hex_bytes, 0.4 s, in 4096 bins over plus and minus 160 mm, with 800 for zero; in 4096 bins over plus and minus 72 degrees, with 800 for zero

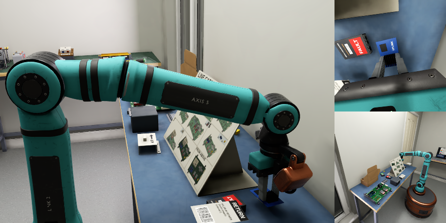R 253 510 742, 0 100 0, 93 0 36, 29. Base. Camera 1422, -1 35 94, 100 2 0

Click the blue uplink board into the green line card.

7714DA51F7FC8014D2FFF800800800
